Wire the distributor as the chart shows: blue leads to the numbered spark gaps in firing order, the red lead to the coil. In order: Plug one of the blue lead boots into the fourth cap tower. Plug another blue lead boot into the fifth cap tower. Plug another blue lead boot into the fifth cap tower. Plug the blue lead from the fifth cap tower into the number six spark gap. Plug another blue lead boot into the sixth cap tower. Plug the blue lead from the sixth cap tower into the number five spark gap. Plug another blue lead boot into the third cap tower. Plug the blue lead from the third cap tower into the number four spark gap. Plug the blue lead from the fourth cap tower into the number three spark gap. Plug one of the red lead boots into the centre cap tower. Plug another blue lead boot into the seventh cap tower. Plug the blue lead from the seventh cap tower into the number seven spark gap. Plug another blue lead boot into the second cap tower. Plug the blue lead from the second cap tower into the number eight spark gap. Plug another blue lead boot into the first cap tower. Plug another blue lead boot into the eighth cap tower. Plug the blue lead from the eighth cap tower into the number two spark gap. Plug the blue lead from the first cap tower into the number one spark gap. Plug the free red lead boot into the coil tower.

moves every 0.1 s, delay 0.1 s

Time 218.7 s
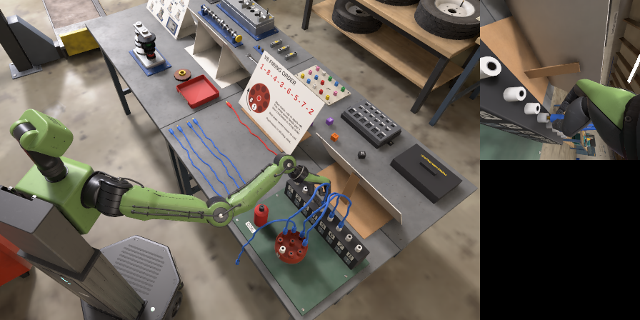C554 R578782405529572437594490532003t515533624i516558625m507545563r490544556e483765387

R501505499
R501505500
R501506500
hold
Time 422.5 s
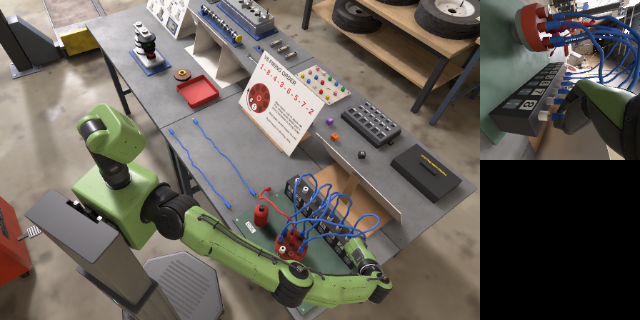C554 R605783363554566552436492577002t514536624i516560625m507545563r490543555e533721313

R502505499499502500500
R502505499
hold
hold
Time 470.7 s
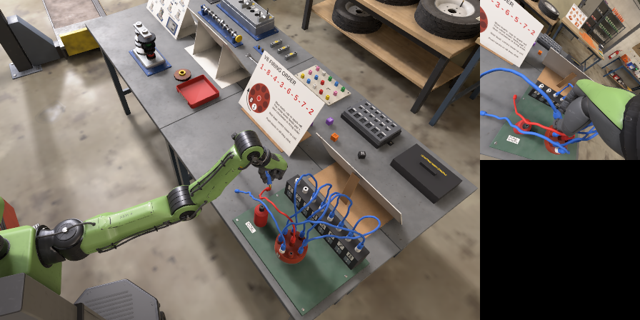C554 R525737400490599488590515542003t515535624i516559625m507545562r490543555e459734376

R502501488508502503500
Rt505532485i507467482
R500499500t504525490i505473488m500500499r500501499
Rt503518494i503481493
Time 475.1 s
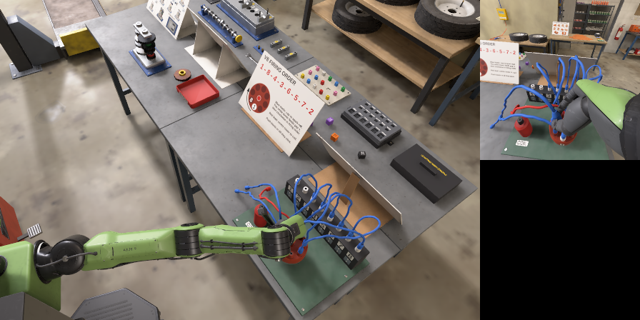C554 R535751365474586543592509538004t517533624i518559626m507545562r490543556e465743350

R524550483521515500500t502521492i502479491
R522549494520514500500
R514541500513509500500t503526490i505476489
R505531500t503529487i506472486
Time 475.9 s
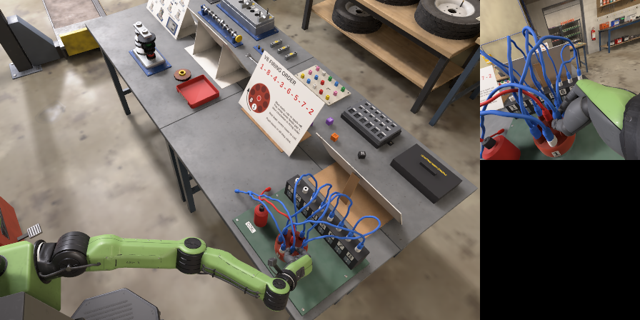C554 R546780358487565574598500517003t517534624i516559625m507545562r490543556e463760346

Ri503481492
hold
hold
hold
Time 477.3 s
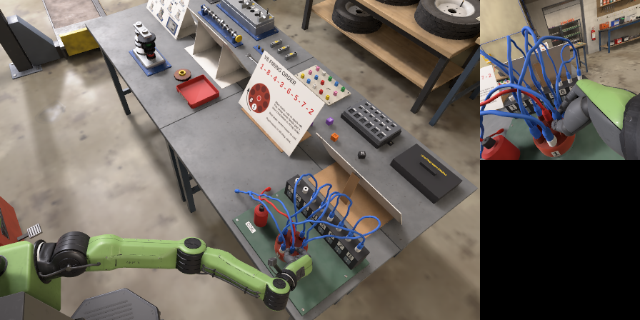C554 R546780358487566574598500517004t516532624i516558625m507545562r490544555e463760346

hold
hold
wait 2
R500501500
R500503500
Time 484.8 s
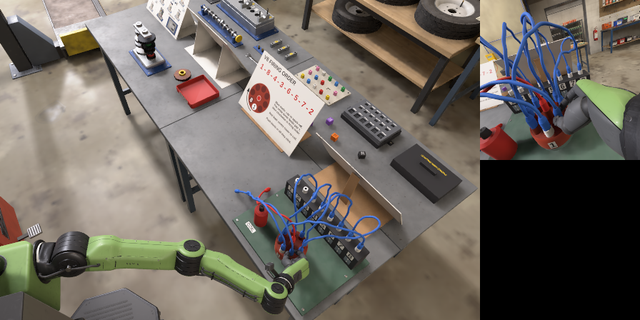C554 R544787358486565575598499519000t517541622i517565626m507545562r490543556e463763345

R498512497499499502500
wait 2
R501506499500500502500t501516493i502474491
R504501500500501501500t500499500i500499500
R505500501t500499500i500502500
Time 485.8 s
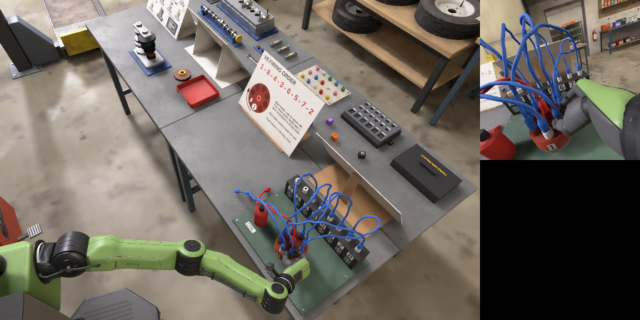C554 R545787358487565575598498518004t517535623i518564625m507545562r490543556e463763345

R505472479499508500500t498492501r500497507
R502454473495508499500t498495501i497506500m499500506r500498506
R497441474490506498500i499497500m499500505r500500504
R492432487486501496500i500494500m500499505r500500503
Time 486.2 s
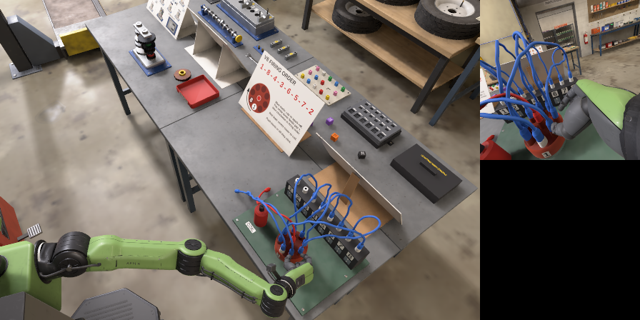C554 R547777350495567574600498509016t516527624i515573625m506544569r490540563e463760345

R488430503483495494500t500503500i500497500
R484431518482492493500t501512497i501489497m501500500r500500499
R481434526483492492500t500499500i500499500m500500501r500500501
R478436531484492490500
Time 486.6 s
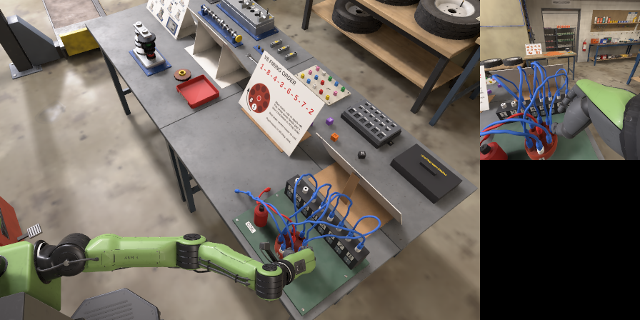C554 R543749349499583556599493513010t515530623i515567625m507543573r490540565e465749346

R476439535484492488500t499492502i499505501
R473442538484493487500t500496501
R471446541485494486500
R469449543486494484500
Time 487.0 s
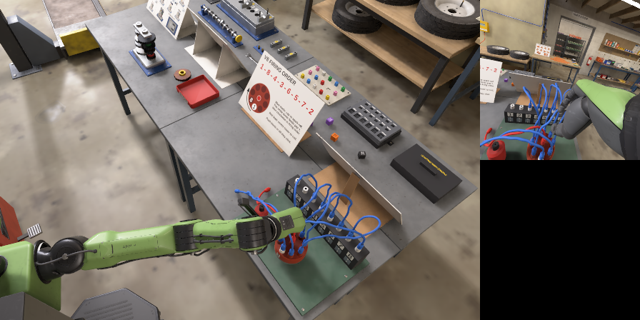C554 R534723362509593535595481526015t515526624i515568625m507543574r490540566e464739354

R467453546487494482500
R465457548488494481500
R463461549489494480500
R459465550491493480500
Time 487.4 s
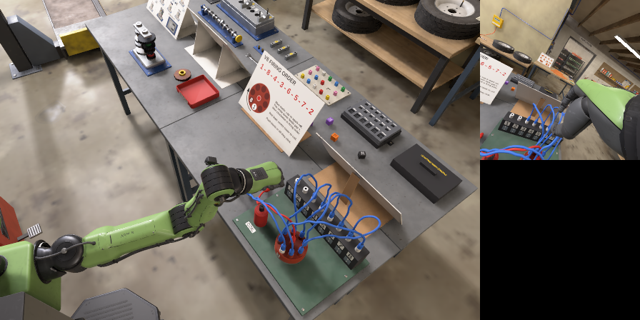C554 R519701383534593516583462541016t515525624i515568625m507543574r490540566e460734368

R456470549492492480500
R451475548493492480500
R448480546494491480500
R444484543496490480500
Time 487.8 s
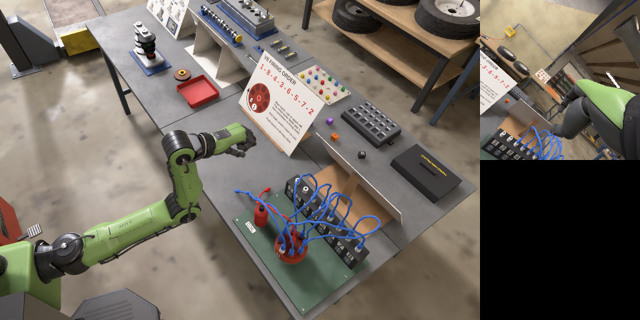C554 R503690401556582511567447553016t515525624i515568625m507543574r490540566e457735376

R442489540497490480500
R438494537498489481500
R437499533500488482500
R434503527501487482500
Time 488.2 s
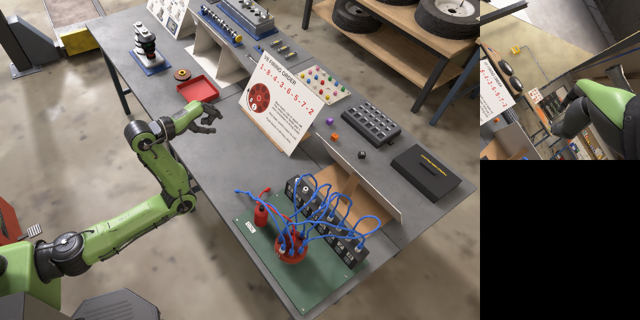C554 R480685418576563517540434564016t515525624i515568625m507543574r490540566e452739386

R433507522502487483500
R435512514504487484500
R441516507505488485500
R457515495506492488500e503514495
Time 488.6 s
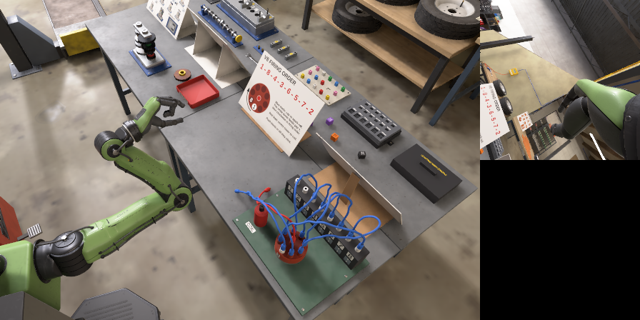C554 R450689429586538535507425566016t515525624i515568625m507543574r490540566e448748392

R474511488506496491500
R488505489505499495500
R496501495
hold
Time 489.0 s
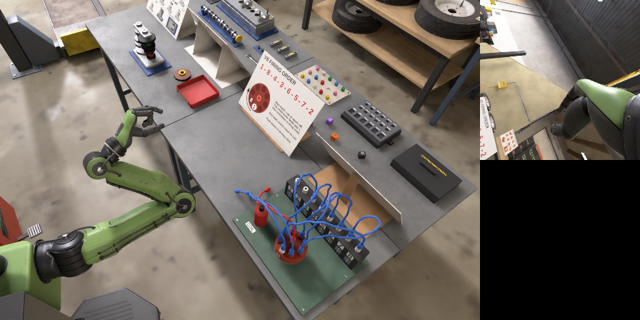C554 R440692426587525541495420560016t515525624i515568625m507543574r490540566e451749387

hold
hold
hold
R500499499
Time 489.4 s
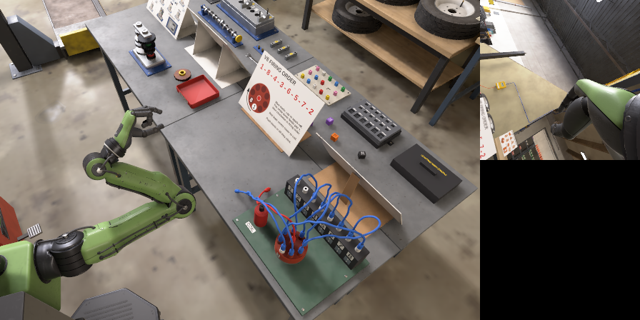C554 R440692426587526542495420560016t515525624i515568625m507543574r490540566e451749387

hold
hold
hold
hold
R500496499e500496501
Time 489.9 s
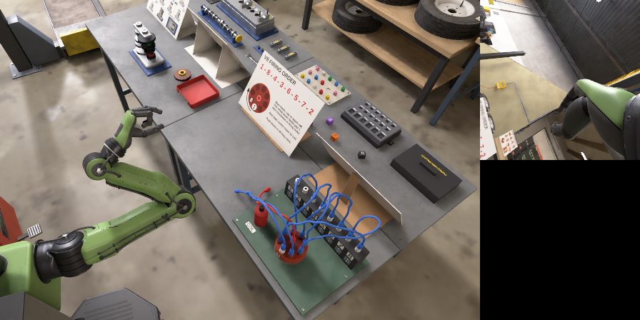C554 R440692425587526542495420560016t515525624i515568625m507543574r490540566e451749387

R500489500e500490501
R499482500e499483501
R499475500e498479503
R499471499e495477507
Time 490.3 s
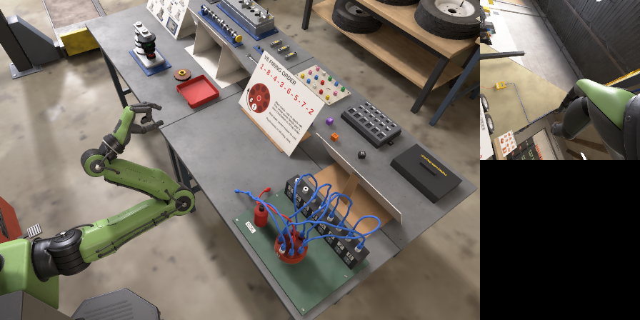C554 R440687425587526542495420560016t515525624i515568625m507543574r490540566e451745388

R499472500e497477505
R499475501e499477502
R499477500e501477498
R499477499e501477499
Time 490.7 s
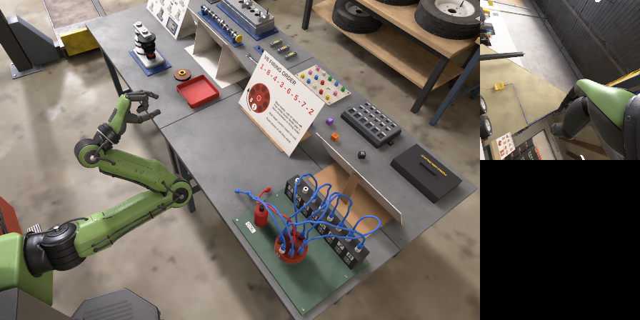C554 R440674425587526542494420560016t515525624i515568625m507543574r490540566e450732389

R499476500e500477500
R499476500e500477500
R499478501e501477498
R499483500e505477493
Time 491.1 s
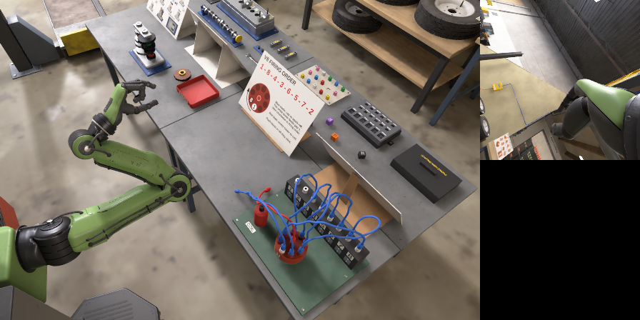C554 R440665425587526542494420560016t515525624i515568625m507543574r490540566e450725389

R499490500e504485494
hold
hold
hold
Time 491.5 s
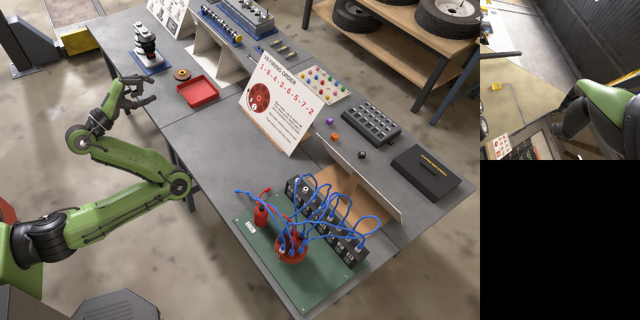C554 R440662425587526542495420560016t515525624i515568625m507543574r490540566e451718387

hold
hold
B501500498
B505500490
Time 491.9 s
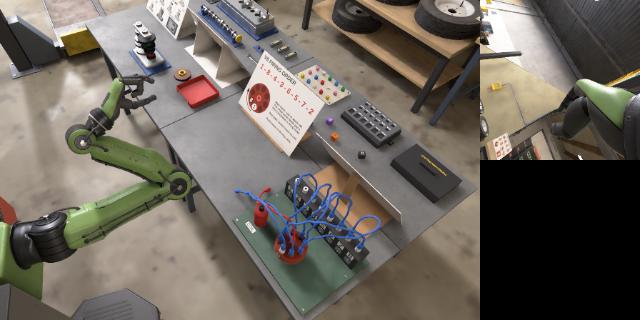C554 R440662425587526542495420560016t515525624i515568625m507543574r490540566e451719387

B511500479
R500500501 B517500466
B522499455
B526499444
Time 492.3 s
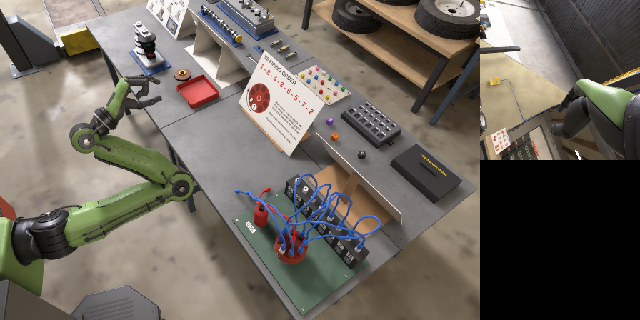C554 R445662424590526536499420560016t515525624i515568625m507543574r490540566e453719386

R501500499 B531498436
B535497428
B539497422
B541496419
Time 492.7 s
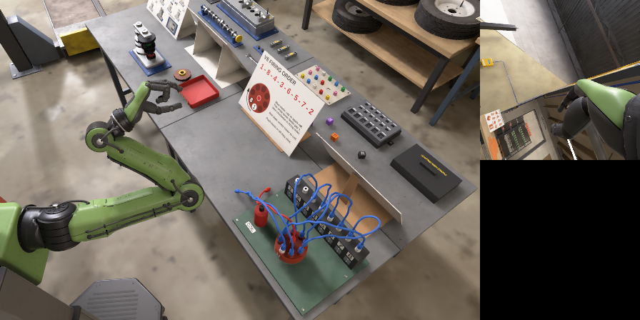C554 R463662416595526517511420559016t515525624i515568625m507543574r490540566e464718376

R501500500 B543496415
B543496414
R501500499500500500500 B543496415
B542496417
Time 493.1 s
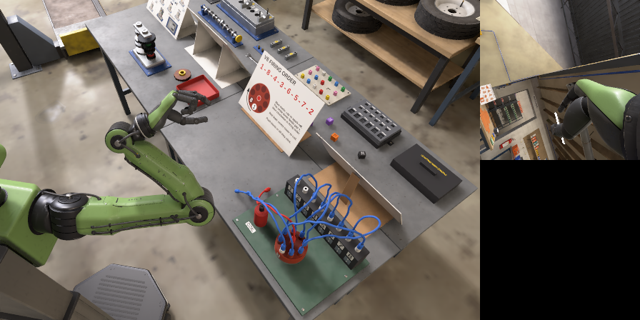C554 R480662404597526496524420555016t515525624i515568625m507543574r490540566e471718366

B541496420
B539496426
B537497432
B533497440
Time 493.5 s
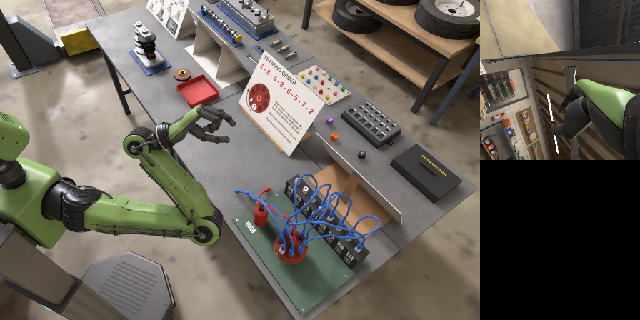C554 R495662387593526474536420549016t515525624i515568625m507543574r490540566e477718352

B528497448
B523498458
R499499499 B517498470
B512498479
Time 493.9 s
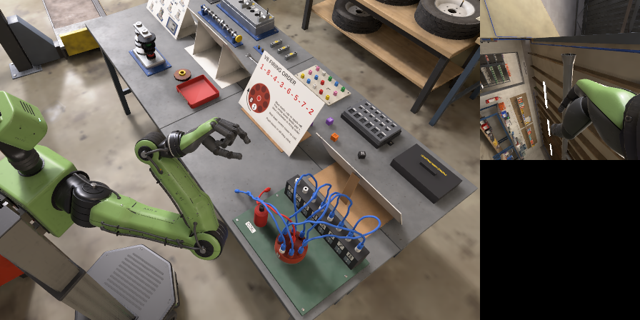C554 R502662374588526460543420543016t515525624i515568625m507543574r490540566e480718341

B506499488
R498500500
hold
hold
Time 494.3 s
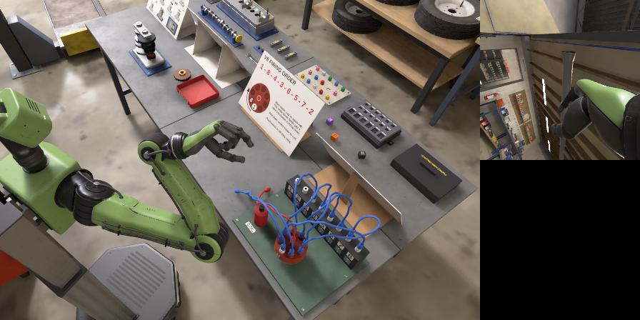C554 R503662373587526459543420542016t515525624i515568625m507543574r490540566e480719340

hold
R501500501
hold
hold
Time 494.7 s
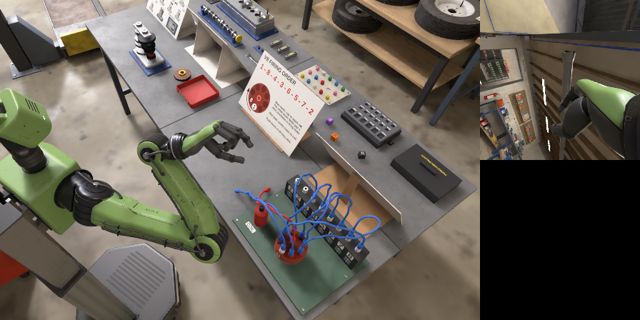C554 R503662373587526458543420542016t515525624i515568625m507543574r490540566e480719340

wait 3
B500500500
hold
hold
R509505498503502503500
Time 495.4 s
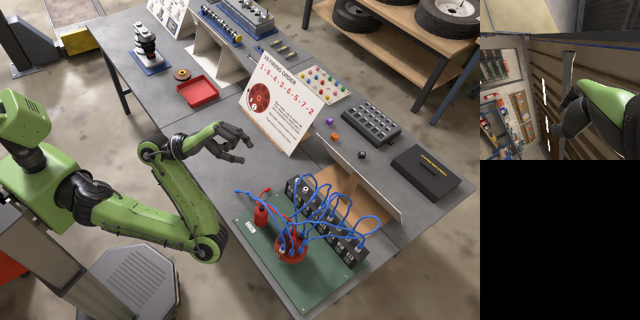C554 R503662373587526458543420542016t515525624i515568625m507543574r490540566e480719340

R518511497507504506500
R525518499510504509500
R527524504511503511500
R526528511510501512500
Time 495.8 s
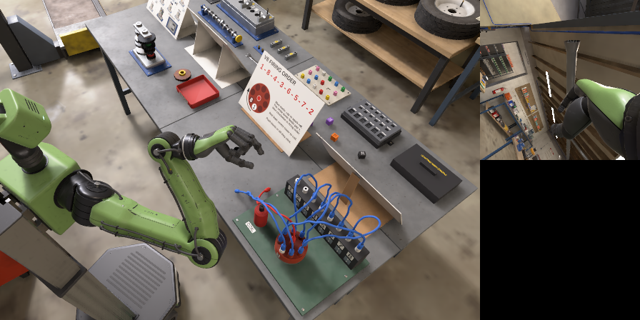C554 R511668372582538458553421531016t515525624i515568625m507543574r490540566e479719337

R522530516510500511500
R518531519509499510500
R516532520509498510500
R514532521509498510500
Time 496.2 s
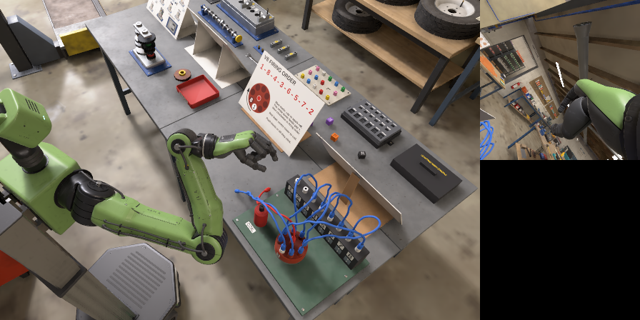C554 R520683380574558466566428520016t515525624i515568625m507543574r490540566e480726343

R512532522508498511500
R511533522507498511500
R511533522507499511500
R510534522507499511500
